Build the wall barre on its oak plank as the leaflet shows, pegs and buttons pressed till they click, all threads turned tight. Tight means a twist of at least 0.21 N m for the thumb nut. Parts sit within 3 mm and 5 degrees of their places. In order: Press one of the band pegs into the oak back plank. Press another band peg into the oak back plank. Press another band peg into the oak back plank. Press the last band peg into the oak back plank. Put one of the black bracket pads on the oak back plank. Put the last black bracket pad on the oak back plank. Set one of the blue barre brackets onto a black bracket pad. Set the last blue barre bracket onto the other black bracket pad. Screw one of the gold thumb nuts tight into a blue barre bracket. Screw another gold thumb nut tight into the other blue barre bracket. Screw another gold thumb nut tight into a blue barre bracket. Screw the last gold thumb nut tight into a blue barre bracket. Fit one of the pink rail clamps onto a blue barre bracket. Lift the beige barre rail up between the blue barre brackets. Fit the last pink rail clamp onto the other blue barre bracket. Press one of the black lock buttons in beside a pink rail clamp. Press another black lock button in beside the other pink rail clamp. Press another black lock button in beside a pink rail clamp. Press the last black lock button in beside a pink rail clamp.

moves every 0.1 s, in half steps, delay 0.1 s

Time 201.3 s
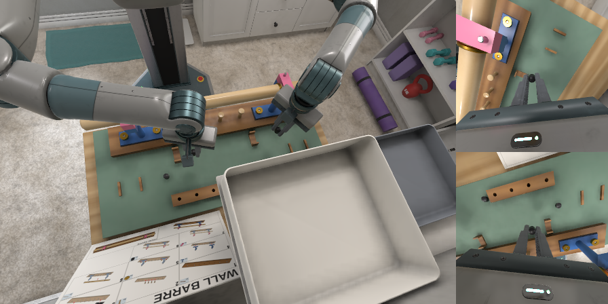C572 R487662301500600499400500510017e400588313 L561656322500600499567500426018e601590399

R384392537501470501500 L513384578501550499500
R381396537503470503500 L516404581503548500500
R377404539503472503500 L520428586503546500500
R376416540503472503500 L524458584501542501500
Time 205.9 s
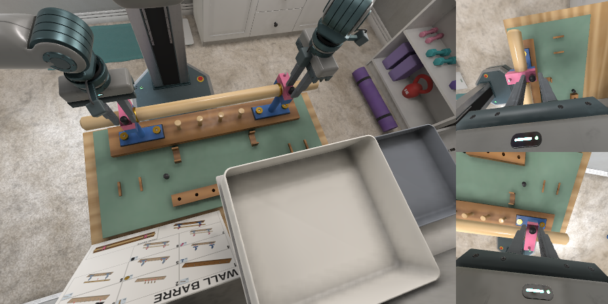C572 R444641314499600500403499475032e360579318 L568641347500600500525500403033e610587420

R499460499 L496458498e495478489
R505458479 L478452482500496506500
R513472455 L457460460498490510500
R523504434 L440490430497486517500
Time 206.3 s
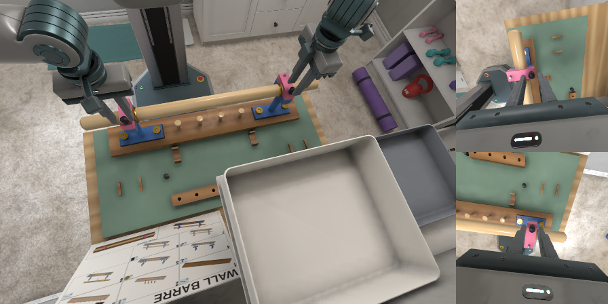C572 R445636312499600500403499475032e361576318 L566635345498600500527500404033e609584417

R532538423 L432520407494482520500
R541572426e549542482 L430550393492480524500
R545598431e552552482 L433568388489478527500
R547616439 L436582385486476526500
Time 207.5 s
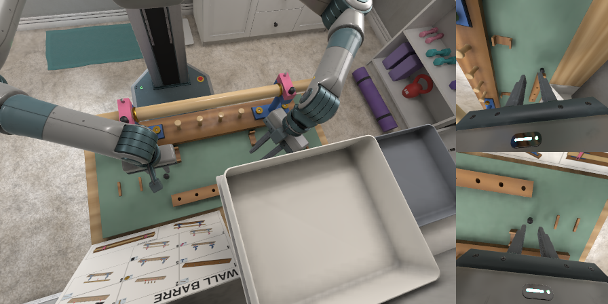C572 R465682286499600501403499475032e385602313 L540670294464590476558501418033e595606390

R510530493 L471564423487482515500
L480540450490488510500
hold
R499500501499500499500 L496506490
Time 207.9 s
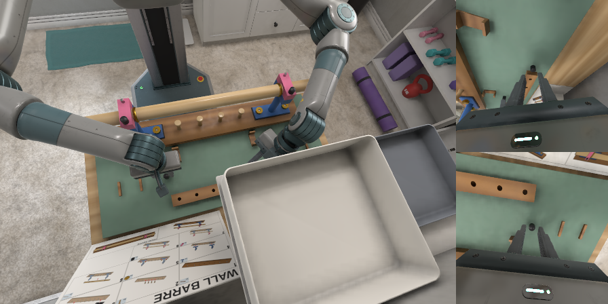C572 R466686285499600500403499475032e387605313 L537678284460586468564501423033e591613386

hold
hold
hold
hold
Le497484491
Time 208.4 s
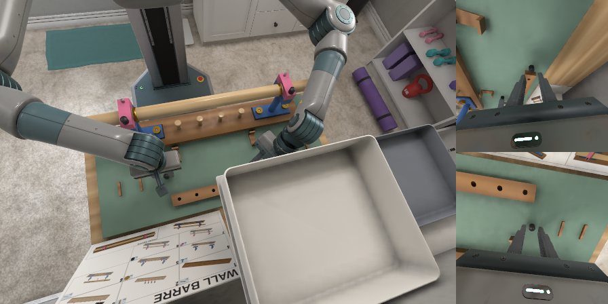C572 R466687285500600500403500475032e387605313 L537678283460586467564500423033e591613386

Le500466492
Le500452489
Le498444483
Le496444484
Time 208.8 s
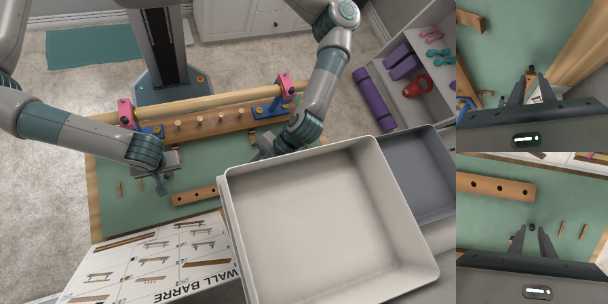C572 R466687285500600500403500475032e387605313 L537679283460586467564500423033e591607385

Le494444481
Le492446483
Le492452486
hold
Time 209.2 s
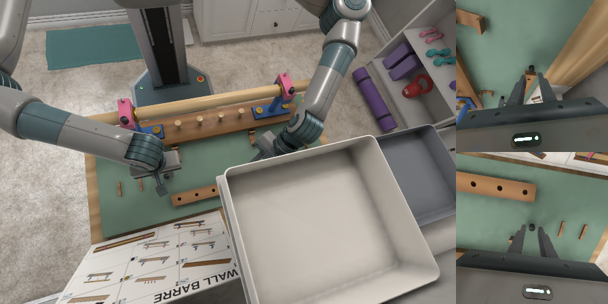C572 R466687285500600500403500475032e387605313 L537679283460586467564500423033e591598383

hold
hold
hold
hold
R499510501 L490516495e486506485
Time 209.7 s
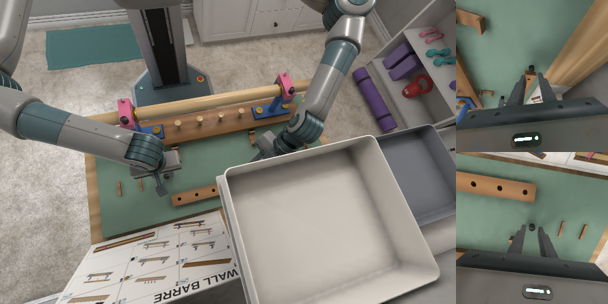C572 R466687285500600500403500475032e387605313 L537678283460586467564500423033e591596383

R499524501 L485534490499500499500
R499532501 L479548487
R497534503 L483552488
R499522501 L488548493
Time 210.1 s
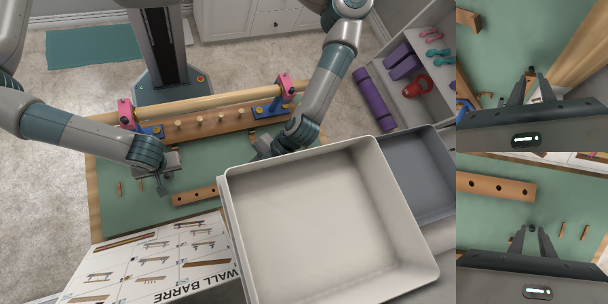C572 R466690285500600500403500475032e387607313 L535683282460586467564500423033e588598380

R499510501 L493540496
L497530500
L499520501
L499512501
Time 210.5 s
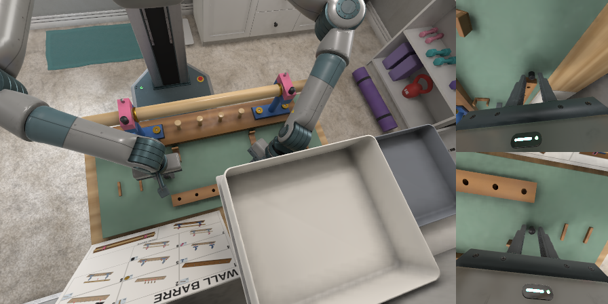C572 R466692285500600500403500475032e388608314 L534690281461586467564500423033e587602379

hold
hold
hold
hold
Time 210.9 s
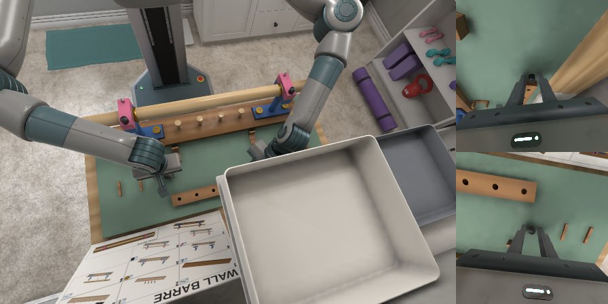C572 R466692285500600500403500475032e388608314 L534691281461586467564500423033e587603379

R499498501501500499467 L497498503500500500467
hold
hold
hold
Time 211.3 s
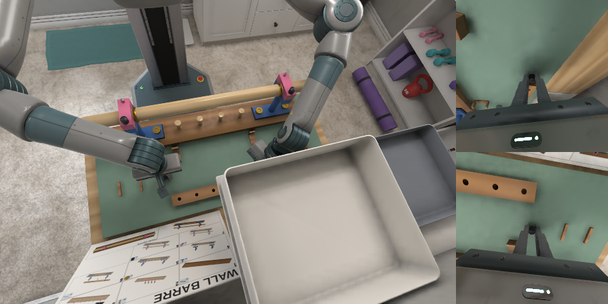C572 R466692285500600501403500475018e387608314 L534691281460586467564500423018e587603379

R499486501 L499488501
R497462503 L499472501
R497432511 L501452513500504500500
R496404528 L507434534500512500500
R496386548 L512422560500524500500
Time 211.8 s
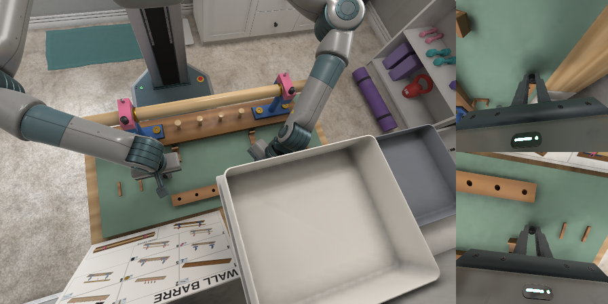C572 R466687285500600500403500475018e386604313 L534688281460586467563500423018e588600380

R495374565 L521412581500532500500
R492368576 L524406598500540500500
R490368583500500500500 L528400608500546500500
R486368587e473426503 L529398616501550499500e543462566
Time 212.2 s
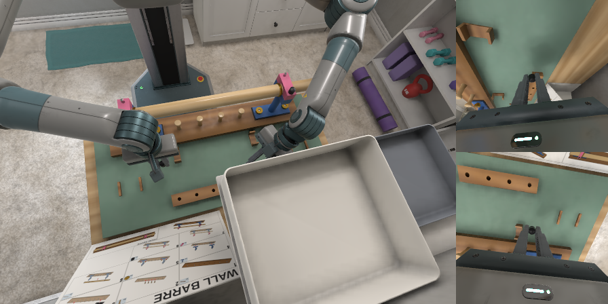C572 R466668295501600500403500475018e381593313 L537675293456586473550499413018e596594390

R482372591e474424505 L532396618503552500500e538460566
R472376595e470426509 L534398624503554500500e538464563
R463382595e466430510 L536398626501556501500e532466566
R449396595e456438514 L537398627501556501500
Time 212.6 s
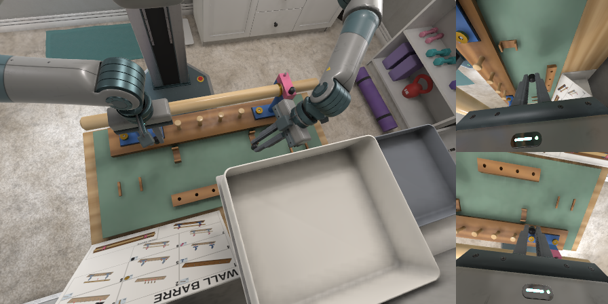C572 R463649308501600499403501475018e376581314 L542659311451586486525499403018e603588402

R435414591 L538402629501556501500
R421438585 L541404629503556500500
R410462576 L543410627503556500500
R409486564 L546418627503556500500
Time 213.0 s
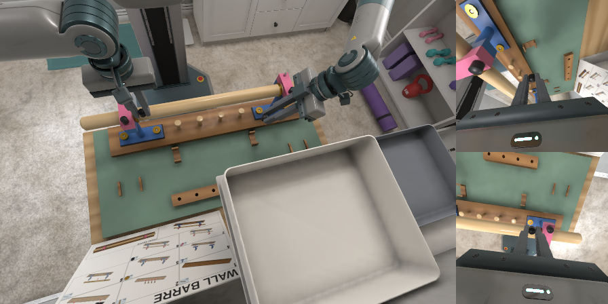C572 R453636321501600499403501475018e366574317 L548645330449586501497499400018e607584413

R415508552 L550430623503554500500
R434516538 L551446619503552500500e515488551
L555462611501548499500e514492550
R480506511 L552484599501544499500e511496544
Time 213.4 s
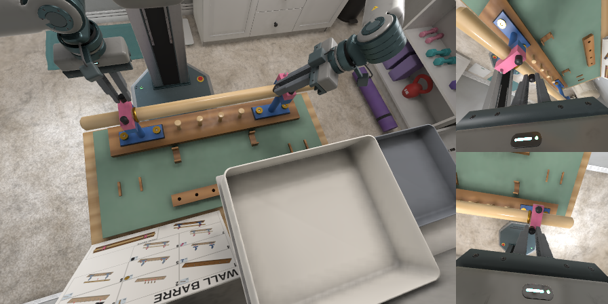C572 R441636329501600500403501475018e356576319 L556635348451586515469499405018e610582422

L550506585500538500500
L539516565501528501500
L524514540501518501500
hold
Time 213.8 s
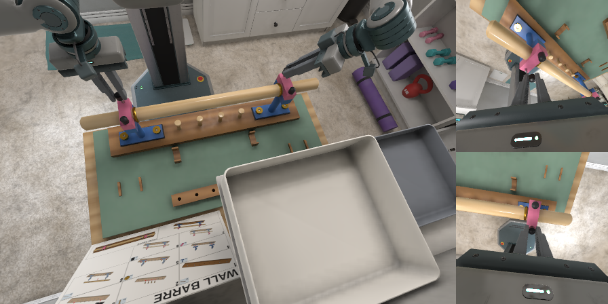C572 R440637330500600500403500475018e355576320 L563635361455586524452499412018e611583428

hold
L497498503
hold
hold
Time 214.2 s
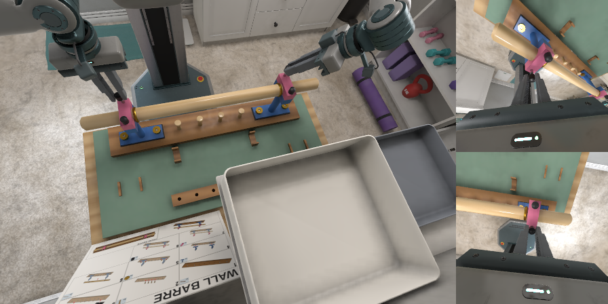C572 R440637330500600500403500475018e355576320 L564636362455586526449499414018e612583428

hold
R499504501 L499502499
R499510501 L500508497
R499514501
R499514501
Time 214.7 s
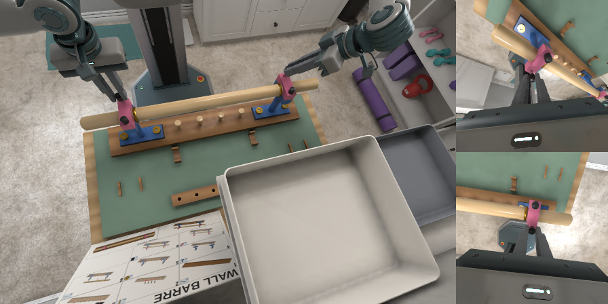C572 R440638330500600500403500475018e356577319 L564637362455586526449499414018e611584428

R497516503 L499504501
R497518503 L497506503
R497516503 L497514503
L497518500
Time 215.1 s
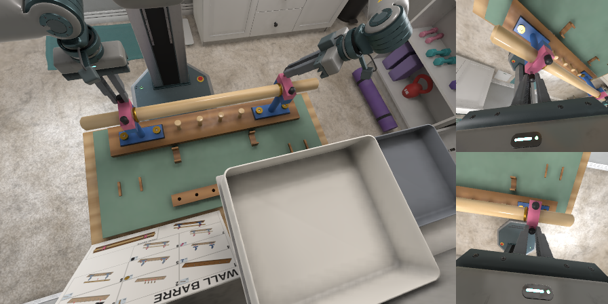C572 R440641330501600500403501475018e355579319 L564638362455586526449499414018e612584428

R497504503500500503500 L497516500
hold
hold
R497498503500500500500
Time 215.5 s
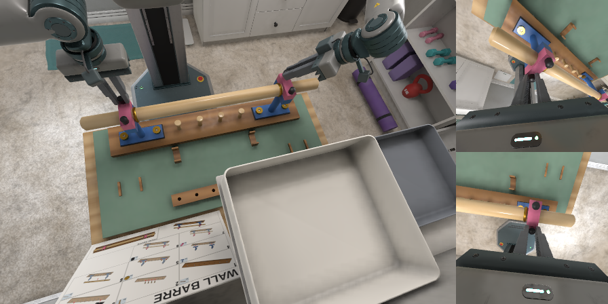C572 R440641330499600500403499475018e356579319 L564640362455586526449499414018e612585428

hold
hold
R496504501e500500500 L497502503
R496510501e500502500 L497508503
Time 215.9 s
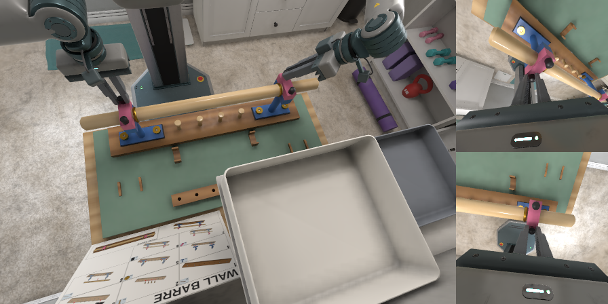C572 R440641330500600500403500475018e356579319 L564640362455586526449499414018e612585428

R497518503 L496514504
R497524503 L493518504
L493520504500500497500
L494518503
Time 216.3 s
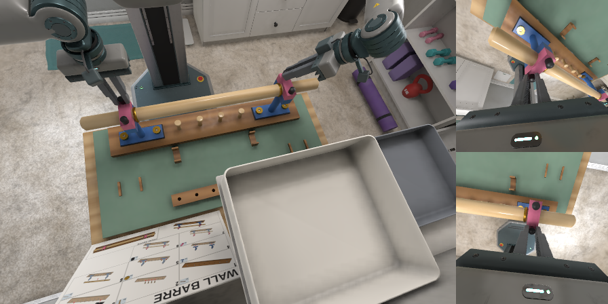C572 R440642330500600499403500475018e356578319 L564641362454585525450499414018e612585428

R496510501 L496508501
R496496501 L499496501
R496494501 L499494501
hold
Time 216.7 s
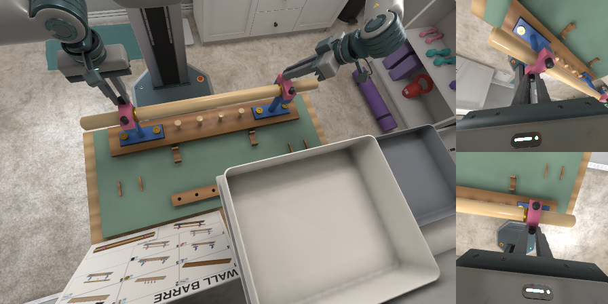C572 R440642330500600500403500475018e356579319 L564641362455586526449500414018e611585428

hold
hold
hold
hold
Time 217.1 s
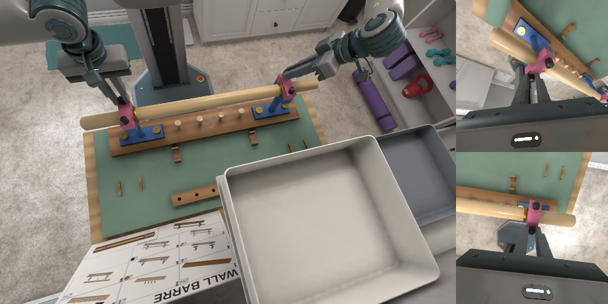C572 R440642330500600500403500475018e356579319 L564640362456586525450499414018e612585428

R497494503500500500512 L497488503
L497480503
L497472503
R499496501 L496472501
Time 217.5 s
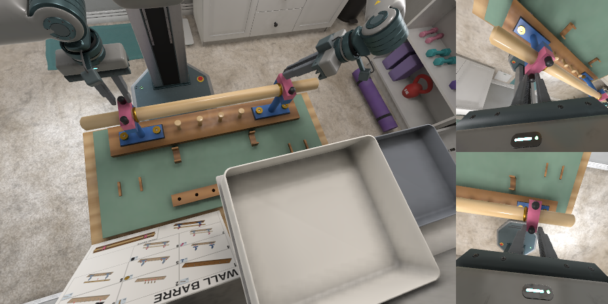C572 R440641330500600500403500475030e356578319 L564638362456586525449499414018e612584428

R499478501
R499458501 L499488501
R506434503 L499494501
R513420505
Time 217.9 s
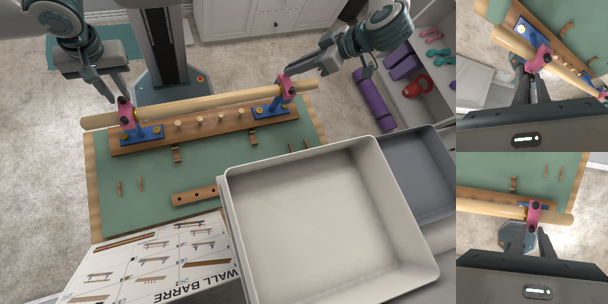C572 R440637330500600500403500475030e356576319 L564636362456586526449500414018e611584428

R520410506e527442502
R524410508
R525414506
R524426508
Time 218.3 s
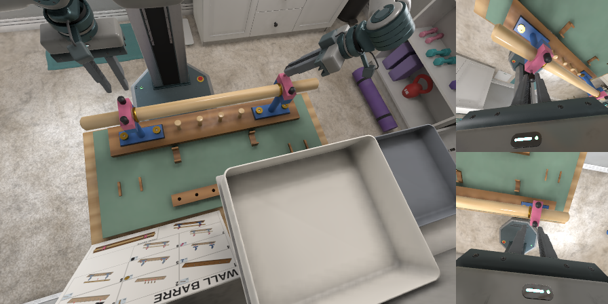C572 R444623331500600500403500475030e360567320 L564636362456586525449500414018e611584428

R517448506
hold
hold
hold
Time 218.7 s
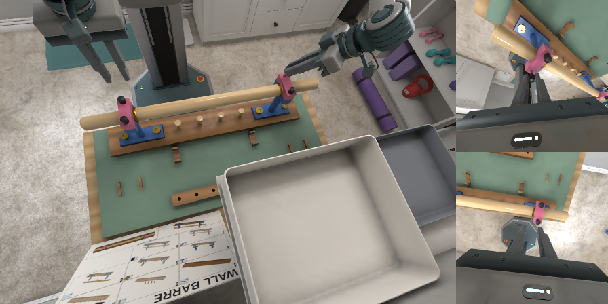C572 R446617331500600500403500475030e363563320 L564636362456586525449500414018e611584428

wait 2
L499502501
L499508501
L499510501
L499512501
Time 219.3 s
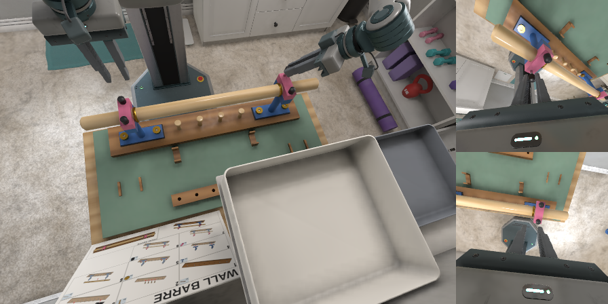C572 R446617331500600500403500475030e363563320 L564637362456586525449499414018e611584428

L497516503
L497518503
L497514503
L499508501
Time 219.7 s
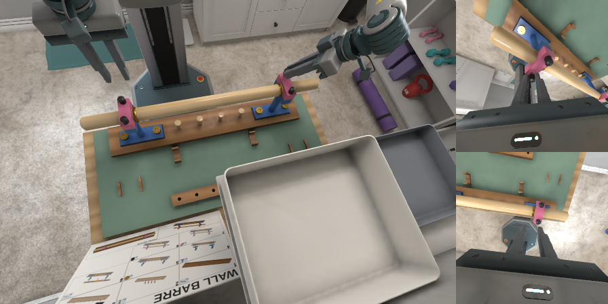C572 R446617331500600500403500475030e363563320 L564639362456586526450500414018e612585428

hold
hold
hold
L497504503
L496510504
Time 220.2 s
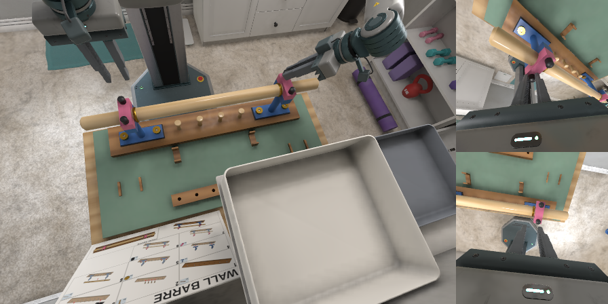C572 R446617331500600500403500475030e363563320 L564640362456586525450499414018e612585428

L493518504
L493522504
L493524504
L494522505
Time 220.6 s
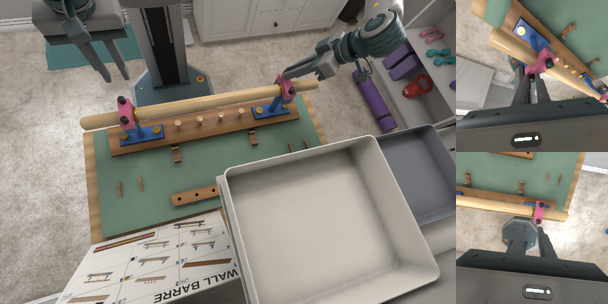C572 R446617331500600500403500475030e363563320 L564641362455586525450499414018e612586428

L496508504
L497494503
L500492503
hold
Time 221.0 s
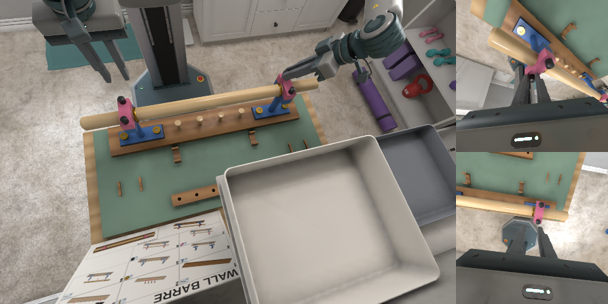C572 R446617331500600500403500475030e363563320 L564641362455586526450499414018e612586428

hold
hold
hold
L499492501500500500512
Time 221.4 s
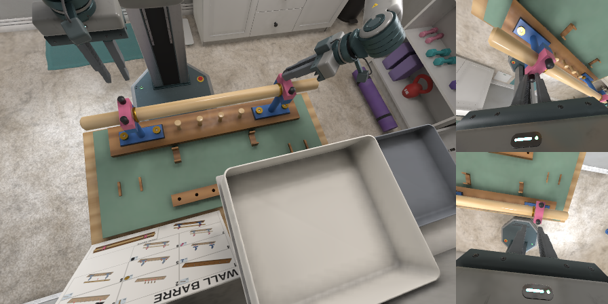C572 R446617331500600500403500475030e363563320 L564641362456586525450499414018e612586428

hold
hold
hold
L496494501
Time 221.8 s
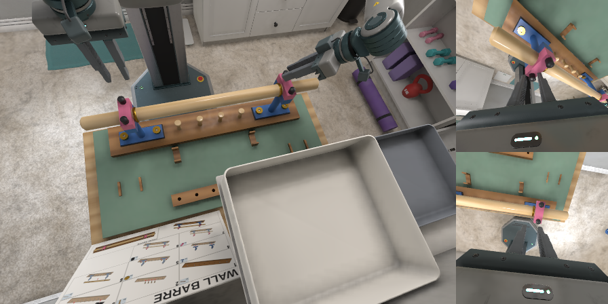C572 R446617331500600500403500475030e363563320 L564640362455586525450499414030e612586428

L497476503e497486494
L497454503
L504432504
L508416506
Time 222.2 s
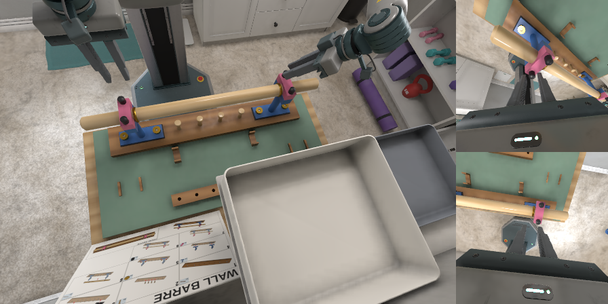C572 R446617331500600500403500475030e363563320 L565635362455586525450499414030e611583428

L515410508
L518408510
L520414509
L517424509
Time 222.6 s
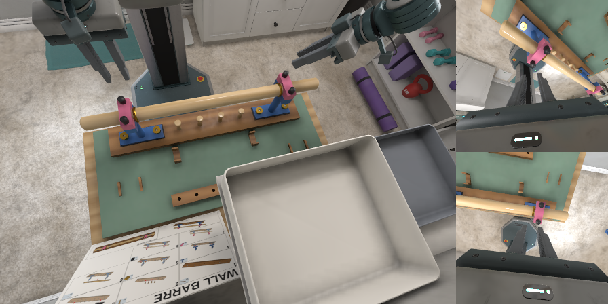C572 R446617331500600500403500475030e363563320 L567622363455586525450499414030e611580429

L511446506
hold
hold
hold
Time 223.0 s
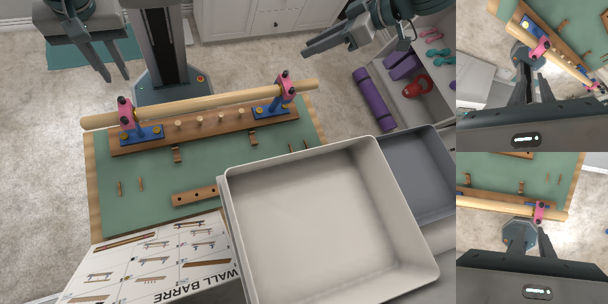C572 R446617331500600500403500475030e363563320 L569616363455586525450499414030e611578429

hold
hold
L497498503
hold
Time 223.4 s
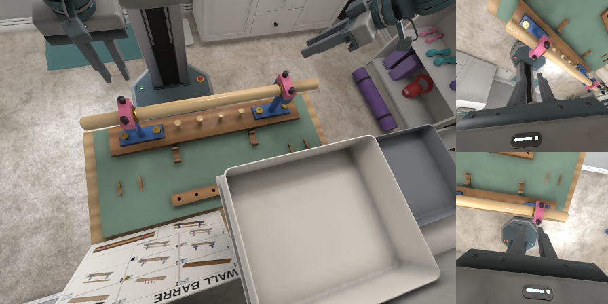C572 R446617331500600500403500475030e363563320 L569615363455586525450499414030e611578428

hold
hold
hold
hold
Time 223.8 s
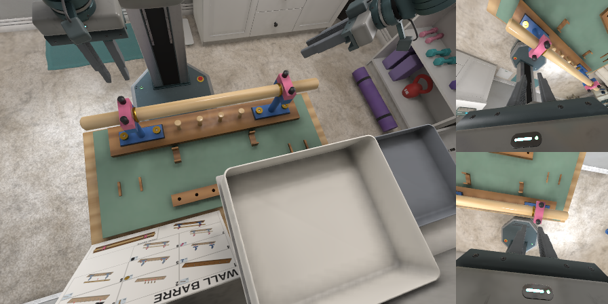C572 R446617331500600500403500475030e363563320 L569616364455586525450499414030e611578429

done
